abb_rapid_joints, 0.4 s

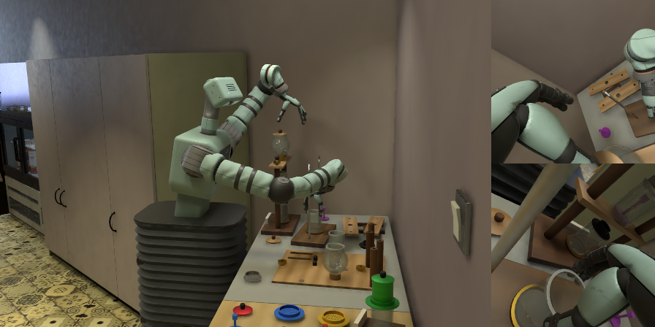R joints 79 23 -55 70 141 -113 -45, 473 19 104, 0 0 -100, -79 61 0, 51, tips 12 5 105, 18 69 105, 3 69 105. L joints 146 69 -81 116 154 -123 134, 377 118 452, -11 -2 -99, -96 -24 11, 81, tips 13 10 103, 18 -89 104, 3 -90 105. Torso joints 193. Base. Camera 602 -1947 697, -19 96 -20, 98 19 -3
T_ROB_R: MoveAbsJ [79.1,23.3,-55.1,70.4,140.6,-112.6,-45.5], vmax, fine, tool0;
T_ROB_R: g_MoveTo 51.3;
T_ROB_R: Set_thumb [12.5,4.9,104.7];
T_ROB_R: Set_index [17.6,68.9,105.2];
T_ROB_R: Set_middle [2.9,68.7,105.1];
T_ROB_L: MoveAbsJ [146.0,68.7,-80.6,116.1,153.6,-123.3,134.0], vmax, fine, tool0;
T_ROB_L: g_MoveTo 80.6;
T_ROB_L: Set_thumb [12.8,10.3,103.3];
T_ROB_L: Set_index [17.8,-89.0,104.3];
T_ROB_L: Set_middle [3.4,-89.5,105.2];
Set_torso [192.6];
Set_base [0.0,0.0,0.0];

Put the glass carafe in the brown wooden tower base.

T_ROB_R: MoveAbsJ [79.8,23.6,-55.1,70.7,141.3,-112.9,-44.8], vmax, fine, tool0;
T_ROB_R: g_MoveTo 55.8;
T_ROB_R: Set_thumb [12.7,2.2,104.7];
T_ROB_R: Set_index [17.8,71.2,105.4];
T_ROB_R: Set_middle [3.2,70.6,105.4];
